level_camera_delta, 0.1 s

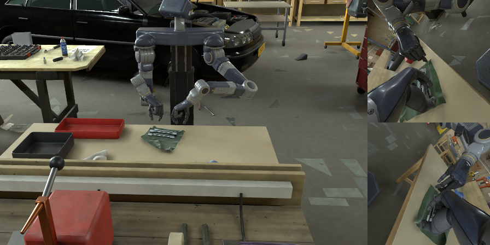R -171 865 1897, -8 97 -25, 96 0 -29, 15, tips 15 26 125, 15 68 125, 6 43 74, -10 40 66, -22 39 60. L -26 863 1845, -5 98 -17, 99 2 -16, 27, tips 15 -26 124, 24 -68 125, 6 -68 125, -10 -41 66, -21 -39 60. Base. Camera 1744, 0 43 90, 100 1 0

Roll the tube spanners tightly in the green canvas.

R500500500500500500499t500500500i500500500m500500500r500500499l500500500 L500506502506510496500t500501500i501500500m500499500r500500500l500500500
